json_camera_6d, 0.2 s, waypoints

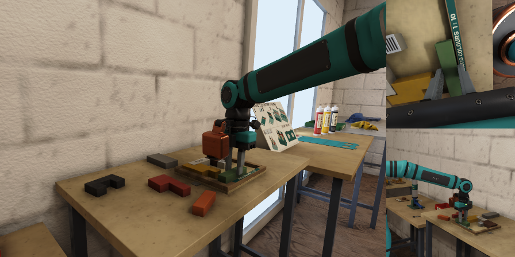R 125 124 677, -3 98 17, 74 14 -66, 28. Camera 1132, 3 -98 -17
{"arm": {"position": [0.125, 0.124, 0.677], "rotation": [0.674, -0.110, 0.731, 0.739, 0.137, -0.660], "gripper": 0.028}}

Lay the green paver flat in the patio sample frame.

{"arm": {"position": [0.125, 0.130, 0.677], "rotation": [0.673, -0.109, 0.731, 0.739, 0.136, -0.660], "gripper": 0.000}}
